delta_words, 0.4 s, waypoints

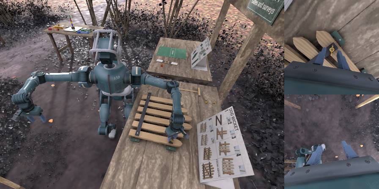R -687 780 565, 0 100 0, -100 0 -1, 64. L 221 846 481, 0 100 -1, -91 0 -40, 36. Base. Camera 922, 1 68 73, 100 -2 0

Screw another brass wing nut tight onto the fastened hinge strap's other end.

R right 0 L down 21 ccw 5 close 36 B500500500
